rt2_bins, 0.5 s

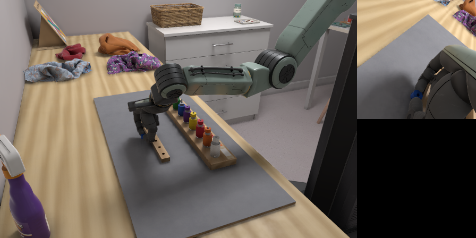R 735 -13 22, 5 0 -100, 17 -99 0, 3, tips 22 40 128, 24 72 130, 8 52 78, -13 50 71. Camera 867 746 512, -26 -83 -48, -95 30 0

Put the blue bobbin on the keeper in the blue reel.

0 103 111 161 128 128 196 255 128 128 128 128 127 127 128 130 128 128 128 127
